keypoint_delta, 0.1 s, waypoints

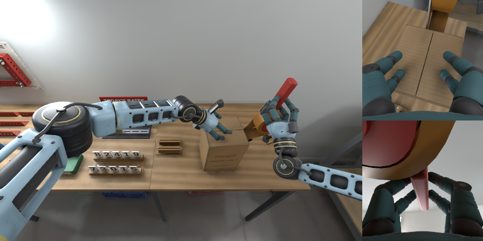R 333 374 422, 6 -36 93, -98 -20 -1, 15, tips 18 -17 131, 19 14 129, -19 15 130, -19 -16 131. L 158 503 418, 68 69 24, 33 0 -94, 67, tips 19 42 131, 19 -42 131, -19 -41 131, -19 41 131. Base. Head 0 48. Camera 751, 0 74 67, 100 0 0

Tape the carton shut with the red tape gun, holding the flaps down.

R486497502505505498535506501t501531482i499460469m499458469r499544467 L500507499502501497498501506t500501500i500500500m500500501r500501500 B500500500 E499500
